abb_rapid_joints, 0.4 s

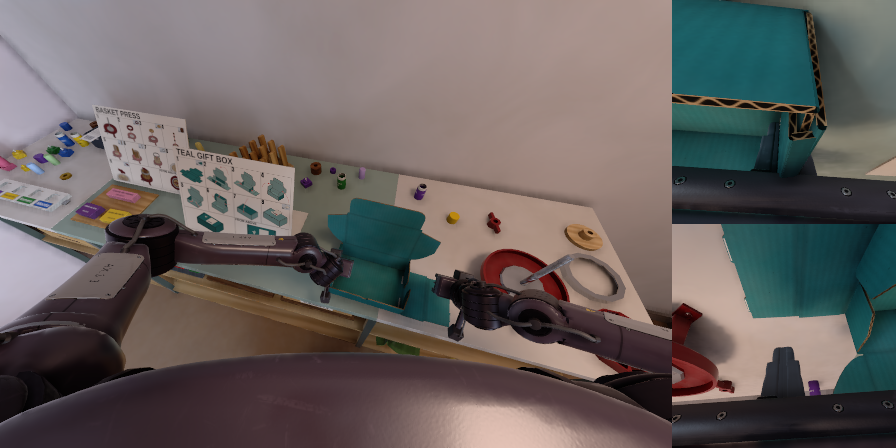R joints -26 86 -24 135 -9 -56 107, 357 -311 96, 56 -16 -82, 28 96 0, 0. L joints 63 24 -106 97 -34 -51 123, 459 -9 20, 53 -16 -84, 29 96 0, 9. Torso joints 798. Base. Head 0 54. Camera 120 -1 700, 59 0 -81, 0 -100 0
T_ROB_R: MoveAbsJ [-26.1,86.4,-24.2,134.8,-8.7,-55.5,106.7], vmax, fine, tool0;
T_ROB_R: g_MoveTo 0.0;
T_ROB_L: MoveAbsJ [62.9,23.7,-106.2,97.2,-34.3,-51.5,123.3], vmax, fine, tool0;
T_ROB_L: g_MoveTo 9.2;
Set_torso [798.4];
Set_base [0.0,0.0,0.0];
Set_head [0.0,54.3];

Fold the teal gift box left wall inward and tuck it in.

T_ROB_R: MoveAbsJ [-25.7,86.2,-23.6,134.8,-10.6,-55.4,107.9], vmax, fine, tool0;
T_ROB_L: MoveAbsJ [63.0,22.7,-111.0,95.0,-26.4,-50.9,119.9], vmax, fine, tool0;
T_ROB_L: g_MoveTo 7.1;
Set_torso [796.7];
Set_head [-0.2,54.2];
